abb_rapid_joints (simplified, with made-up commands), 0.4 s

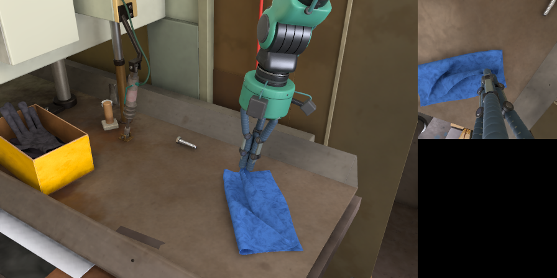R joints 71 8 51 88 20 30 -113, 287 -580 58, 18 -1 -98, 42 -90 9, 4. Torso joints 277. Camera 527 153 610, -17 -82 -54, -98 21 0
MoveAbsJ [70.6,8.4,50.8,88.4,19.9,29.7,-113.1], v10, fine, tool0;
g_MoveTo 3.6;
Set_torso [276.6];

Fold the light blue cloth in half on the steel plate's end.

MoveAbsJ [80.6,6.6,60.0,83.4,42.5,31.9,-143.0], v200, fine, tool0;
g_MoveTo 0.0;
